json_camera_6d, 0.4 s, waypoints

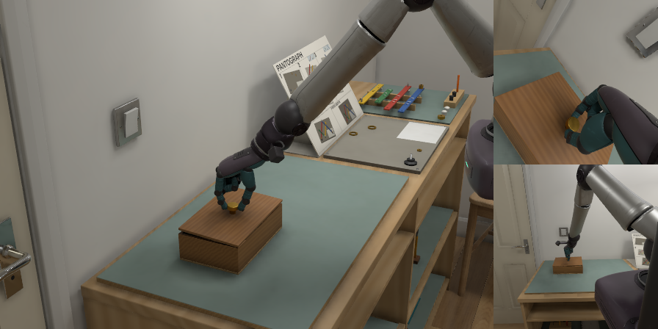R -31 87 1452, -6 89 45, -100 -8 4, 11, tips 16 28 124, 15 64 126, 7 46 62, -10 42 56, -22 42 51. Base. Camera 768, -2 -92 -40
{"arm": {"position": [-0.031, 0.087, 1.452], "rotation": [-0.072, 0.441, -0.894, -0.996, -0.082, 0.040], "gripper": 0.011, "thumb": [0.016, 0.028, 0.124], "index": [0.015, 0.064, 0.126], "middle": [0.007, 0.046, 0.062], "ring": [-0.010, 0.042, 0.056], "little": [-0.022, 0.042, 0.051]}, "base": [0.000, 0.000, 0.000]}

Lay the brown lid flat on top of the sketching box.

{"arm": {"position": [-0.033, 0.092, 1.456], "rotation": [-0.100, 0.401, -0.911, -0.995, -0.039, 0.092], "gripper": 0.000, "thumb": [0.016, 0.041, 0.120], "index": [0.017, 0.051, 0.121], "middle": [0.007, 0.045, 0.063], "ring": [-0.010, 0.042, 0.057], "little": [-0.022, 0.042, 0.051]}, "base": [-0.001, -0.001, 0.000]}
